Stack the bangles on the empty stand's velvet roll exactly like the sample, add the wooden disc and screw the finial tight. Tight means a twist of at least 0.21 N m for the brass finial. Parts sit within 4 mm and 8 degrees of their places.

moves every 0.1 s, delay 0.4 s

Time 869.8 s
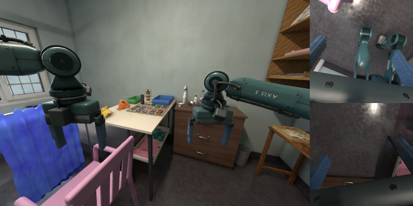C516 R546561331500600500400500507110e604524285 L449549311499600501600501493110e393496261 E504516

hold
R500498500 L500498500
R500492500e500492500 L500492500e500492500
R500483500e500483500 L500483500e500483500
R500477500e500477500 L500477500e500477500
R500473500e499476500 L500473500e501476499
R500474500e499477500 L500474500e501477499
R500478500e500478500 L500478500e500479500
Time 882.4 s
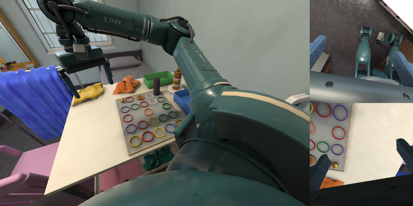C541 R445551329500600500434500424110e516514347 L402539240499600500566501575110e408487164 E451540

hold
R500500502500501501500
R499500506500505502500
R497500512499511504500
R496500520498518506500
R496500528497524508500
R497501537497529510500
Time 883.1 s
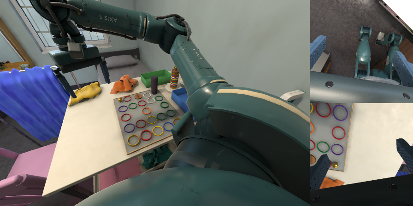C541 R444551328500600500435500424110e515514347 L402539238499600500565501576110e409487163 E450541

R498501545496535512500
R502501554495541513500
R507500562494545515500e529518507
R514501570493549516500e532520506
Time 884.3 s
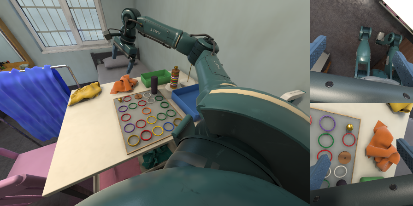C541 R453552387457589515432457559110e545528352 L402539238499600500565500576110e409487163 E450541

R599505553498548521500
R600504543500545521500
R599504534502541520500
R594502524503536518500
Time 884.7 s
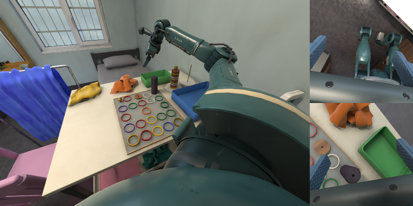C541 R488556426456577547522459588110e562535348 L402539238499600500565501576110e409487163 E450541

R586501516504531515500
R576500510504527513500
R564499505504522511500
R551499502504517508500
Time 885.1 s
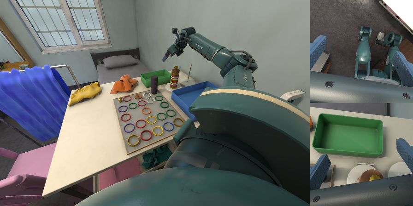C541 R525557443471568567577474559110e576539341 L402539238499600500565501576110e409487163 E450541

R538499500503513506500
R523499500502508504500
R510500500
hold
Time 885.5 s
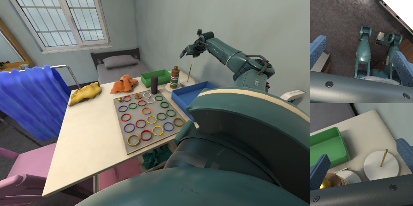C541 R562558450491559580599494516110e585540334 L402539238499600500565501576110e409487163 E450541

hold
hold
R499511505500500500460
R498524511500500500460
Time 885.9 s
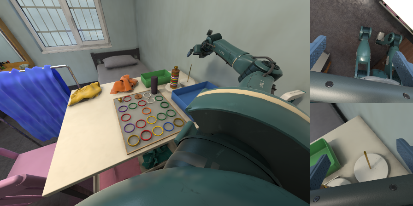C541 R573557450497556583600500503110e587540332 L402539238499600500565501576110e409487163 E450541

R498532516500500500460
R498534517500500500460
R499534517500500500460
R499533516500500500460
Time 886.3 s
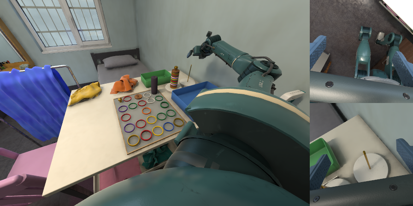C541 R574561452497556583600500503105e587540332 L402539238499600500565501576110e409487163 E450541

R499528513500500499460
R499523510501500499462
R500519508
R500517507
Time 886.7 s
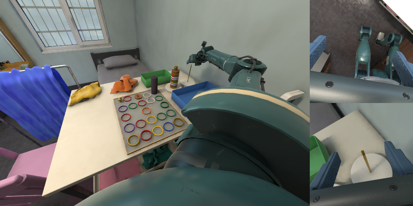C541 R573575459497556583600500503069e581540337 L402539238499600500565501576110e409487163 E450541

R500511504
hold
hold
R500499500500500500474
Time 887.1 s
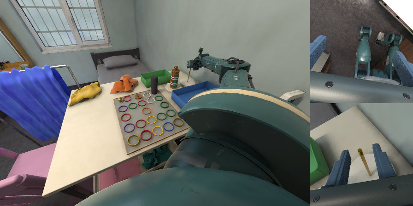C541 R573585463498555583600500503033e574543342 L402539238499600500565501576110e409487163 E450541

R500500500
hold
hold
hold
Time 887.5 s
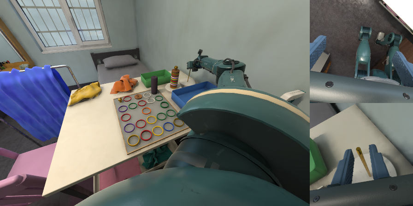C541 R573586464498556583600500503027e571544344 L402539238499600500565501576110e409487163 E450541

hold
hold
hold
R500495500
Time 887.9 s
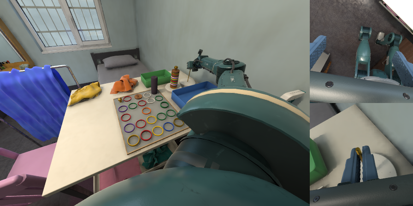C541 R573586464497555583600500503006e571544344 L402539238499600500565501576110e409487163 E450541

R500490500
R500482500500500500500
R500475499
R500467499
R500464499
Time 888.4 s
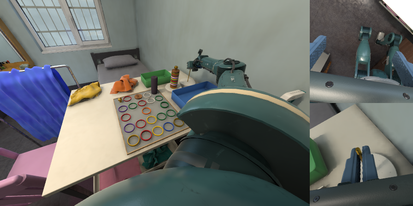C541 R572586463498556583600500503006e571544343 L402539238499600500565501576110e409486163 E450541

R499462499
R499464500
R499469500
R499476500
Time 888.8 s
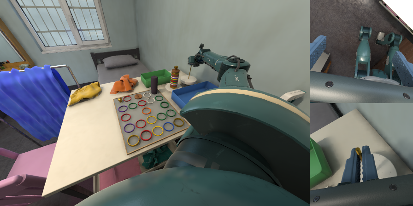C541 R573576463498557582600500503006e572542343 L402539238499600500565501576110e409486163 E450541

R499486500
hold
R499497499500500500500
hold
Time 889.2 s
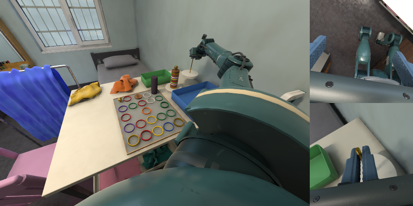C541 R573565463498557582600500503006e573539343 L402539238499600500565501576110e409486163 E450541

hold
hold
R500497499501500500500
R502497492501499500500
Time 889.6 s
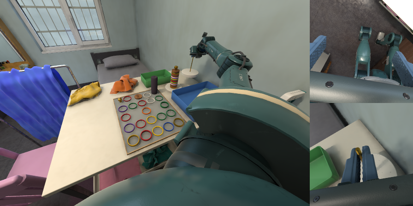C541 R573562463498557582600500503006e572539343 L402539238499600500565501576110e409486163 E450541

R504496479501496500500
R508497464500493500500
R509497454500491500500
R507497448501489500500
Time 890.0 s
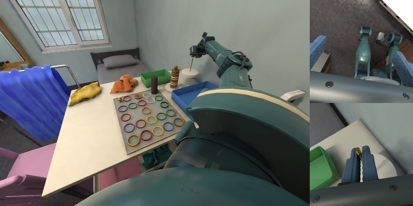C541 R572562463497556583600500503006e572539343 L402539238499600500565501576110e409486163 E450541

R502497446501488500500
R496497446501488500500e531509456
R488497447501487500500e525510458
R480497449501487500500
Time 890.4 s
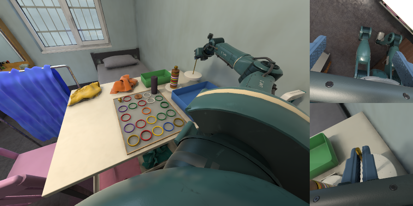C541 R575562451491557582599500511006e587540331 L402539238499600500565501576110e409486163 E450541

R473497451501487500500
R467497455501487500500
R462497459501487500500e507506479
R458497463500487500500e504506486
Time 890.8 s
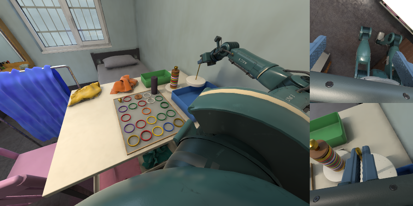C541 R573563426475556579595500531006e602544312 L402539238499600500565501576110e409487163 E450541

R454497467501487500500e502504492
R452496471501488501500e501500496
R450498475501488501500e499499503
R448498478500488500500e498498509
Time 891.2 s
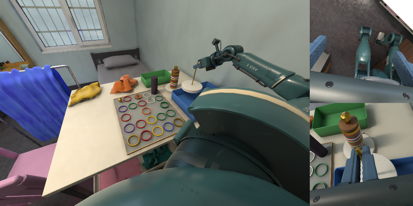C541 R561563410463556574589500545006e607545299 L402539238499600500565501576110e409487163 E450541

R447499482500488500500e494498518
R447499483500489500500e492497522
R448499484501489500500e491496523
R449501482501489500500e490497523
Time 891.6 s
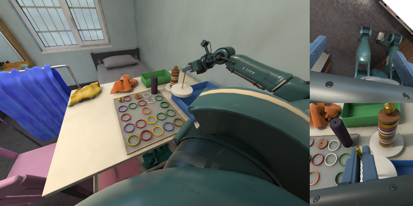C541 R539563397449556565579500562006e607546298 L402539238499600500565501576110e409486163 E450541

R449501482501488500500e487496526
R449502481500488500500e485496528
R449502480500489500500e483496529
R450502479500490500500e481497529
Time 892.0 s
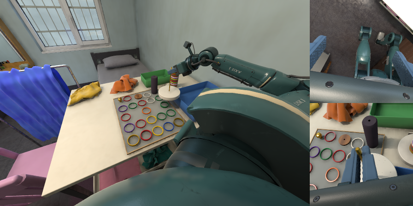C541 R517564390439556556567500574006e605544306 L402539238499600500565501576110e409487163 E450541

R450503478500489501500
R451503479500489501500
R451504478500489500500
R451502477500489500500
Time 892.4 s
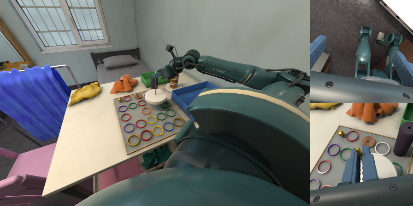C541 R495566382431556545554499584006e599543317 L402539238499600500565501576110e409486163 E450541

R452502476500488500500
R453501476500489500500
R453500475500489500500
R453500474501489500500
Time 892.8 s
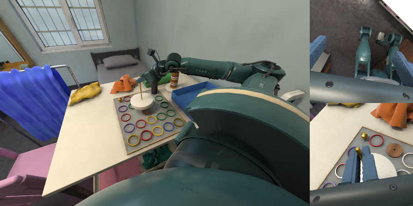C541 R476568374425556535542500591006e589541330 L402539238499600500565501576110e409486163 E450541

R454499473501489500500
R454498472500489500500e458496519 Le500500501
R455497471500489500500e457494516
R455496471500489501500
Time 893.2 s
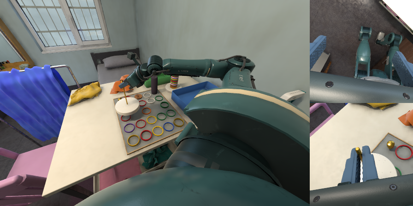C541 R453570362420556520524500597006e574540342 L402539238499600500565501576110e409486163 E450541

R456497472500489500500
R459501473500489500500
R464507477501490500500
R474516483501493501500
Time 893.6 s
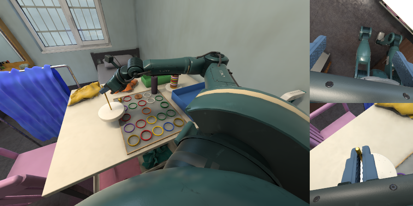C541 R433570351418556507508500600006e556539350 L402539238499600500565501576110e410486163 E450541

R488525492e484508500
R498528498e495507500
R502523501
R502515500500500499500
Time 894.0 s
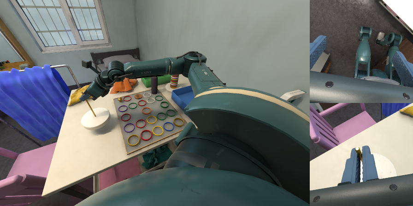C541 R416573340417556494493500600006e538539354 L402539238499600500565501576110e410486163 E450541

R501508500
R501505500
hold
hold
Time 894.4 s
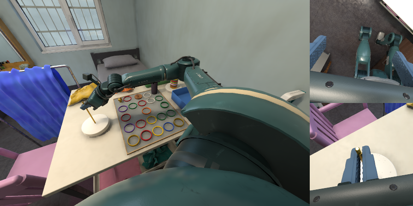C541 R414585339417556494492500600006e534544354 L402539238499600500565501576110e409486163 E450541

hold
R501502500500500500540
R500502499500500500540
R500502500500500499540
R500502500500500499540
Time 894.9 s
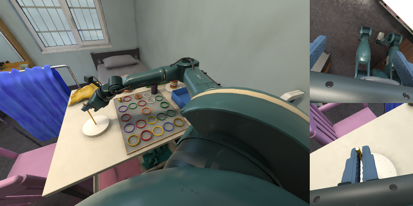C541 R414586339417556493492500600006e534545354 L402539238499600500565501576110e409486163 E450541

R501501501500501500538
R501501500
R500500500500500500500
R500500500
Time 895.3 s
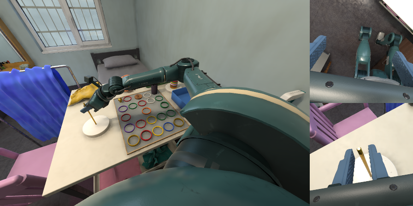C541 R414587338417555493492500600024e533545354 L402539238499600500565501576110e409487163 E450541

hold
hold
R503500500
R515498501
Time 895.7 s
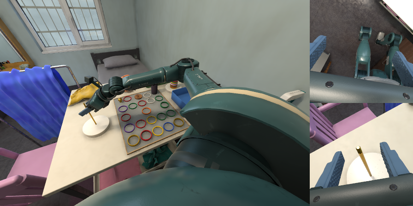C541 R414587339417556493492500600065e534545354 L402539238499600500565501576110e409487163 E450541

R530496504500500500505
R542493513500502499500
R545493522500505498500
R542493532500507498500
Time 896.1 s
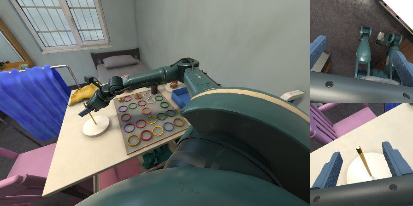C541 R415587339417556493492500600067e534545354 L402539238499600500565501576110e409487163 E450541

R538494538500508497500
R537494543499509497500
R537495543499510497500
R537495542499510497500
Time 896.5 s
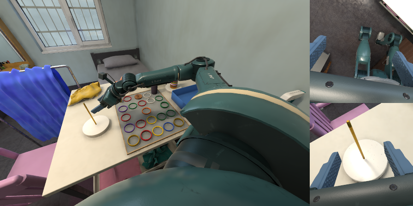C541 R430585344418557496496500600072e550543352 L402539238499600500565501576110e409487163 E450541

R537494542500510497500
R537495542500510496500
R537495542499509496500
R537495542499509497500
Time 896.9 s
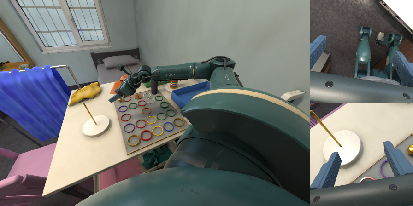C541 R446582361420560506509501600072e565542347 L402539238499600500565501576110e409487163 E450541

R537494542499510497500
R537495542500510497500
R537495542500510497500
R537497542499510497500
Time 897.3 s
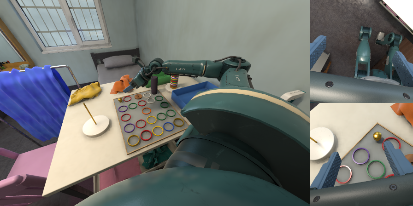C541 R460580376424563516521501598072e573541343 L402539238499600500565501576110e409487163 E450541

R538498542499510497500
R538500542500508497500
R536502540500507498500
R529504534500506498500
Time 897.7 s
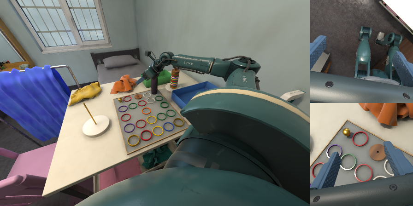C541 R477578397431567526536501593072e578541340 L402539238499600500565501576110e409487163 E450541

R522504525500504498500
R512502513500502499500
hold
hold
